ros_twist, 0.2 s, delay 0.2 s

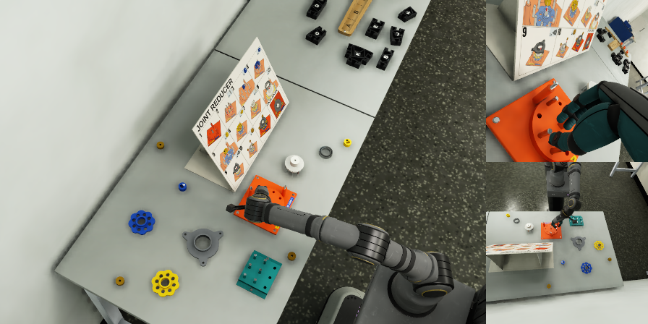R 583 -21 78, 0 0 -100, 18 -98 0, 14, tips 13 26 105, 17 53 105, 4 53 106. Base. Camera 342 688 1598, 20 -47 -86, -89 -46 4

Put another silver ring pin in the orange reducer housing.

twist: {linear: {x: -0.111, y: 0.235, z: 0.005}, angular: {x: -0.01, y: 0.01, z: 0.78}}
gripper: {position: 0.015}
thumb: {thumb_x: 0.000, thumb_y: 0.000, thumb_z: 0.000}
index: {index_x: 0.000, index_y: 0.000, index_z: 0.000}
middle: {middle_x: 0.000, middle_y: 0.000, middle_z: 0.000}
cmd_vel: {linear: {x: 0.000, y: 0.000}, angular: {z: 0.00}}
